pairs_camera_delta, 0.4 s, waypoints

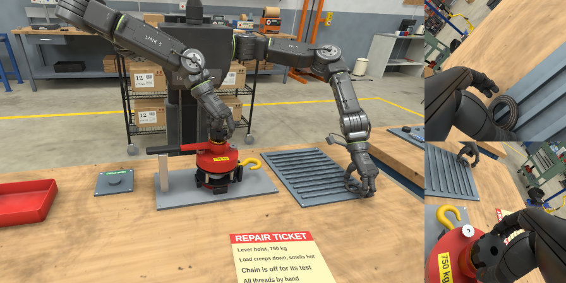R 18 -26 709, -6 87 50, 83 32 -46, 45, tips 12 10 105, 20 67 105, 5 68 105, -8 36 47, -18 35 43. L 450 146 777, -4 87 49, -25 -48 84, 62, tips 13 -2 104, 20 -76 106, 5 -77 105, -8 -34 55, -18 -33 50. Base. Camera 508, 4 -87 -49

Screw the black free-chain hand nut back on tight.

R: position x=+1 y=+0 z=+0 rotation rx=-3.6 ry=+51.8 rz=+28.3 grip=-15 thumb thumb_x=+3 thumb_y=+21 thumb_z=-3 index index_x=-2 index_y=-13 index_z=-2 middle middle_x=+0 middle_y=-15 middle_z=-4 ring ring_x=+0 ring_y=+0 ring_z=+0 little little_x=+0 little_y=+0 little_z=+0 | L: position x=+0 y=-1 z=+0 rotation rx=-0.1 ry=+0.0 rz=-0.1 grip=-1 thumb thumb_x=+0 thumb_y=+0 thumb_z=+0 index index_x=+0 index_y=-1 index_z=+0 middle middle_x=+0 middle_y=+0 middle_z=+0 ring ring_x=+0 ring_y=+0 ring_z=+1 little little_x=+0 little_y=+0 little_z=+0 | base forward=+0 left=+0 turn_left=+0.0
